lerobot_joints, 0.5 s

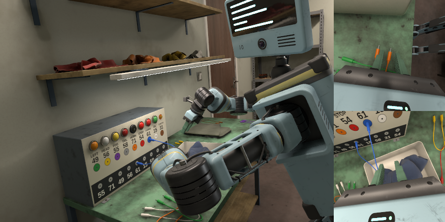R joints 100 19 -67 107 44 -103 73, 559 -48 212, 58 1 -82, -1 -100 -1, 30. L joints 94 69 -90 119 103 -54 -56, 389 218 49, -6 -57 -82, -99 10 1, 30. Torso joints 419. Base. Camera -35 953 560, 56 -80 -20, -83 -55 -10
{"right_j1.pos": 99.6, "right_j2.pos": 18.6, "right_j3.pos": -66.7, "right_j4.pos": 106.6, "right_j5.pos": 44.2, "right_j6.pos": -103.1, "right_j7.pos": 72.9, "right_grip.pos": 27, "left_j1.pos": 94.3, "left_j2.pos": 69.1, "left_j3.pos": -90.2, "left_j4.pos": 119.3, "left_j5.pos": 103.0, "left_j6.pos": -54.1, "left_j7.pos": -56.3, "left_grip.pos": 27, "t1.pos": 419.2, "forward.pos": 0.0, "left.pos": 0.0, "turn_left.pos": 0.0}

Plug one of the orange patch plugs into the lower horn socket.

{"right_j1.pos": 99.8, "right_j2.pos": 18.5, "right_j3.pos": -66.7, "right_j4.pos": 106.6, "right_j5.pos": 44.3, "right_j6.pos": -103.2, "right_j7.pos": 72.8, "right_grip.pos": 27, "left_j1.pos": 93.4, "left_j2.pos": 68.1, "left_j3.pos": -94.0, "left_j4.pos": 117.4, "left_j5.pos": 101.9, "left_j6.pos": -50.5, "left_j7.pos": -59.1, "left_grip.pos": 27, "t1.pos": 418.3, "forward.pos": 0.2, "left.pos": 0.0, "turn_left.pos": 0.0}
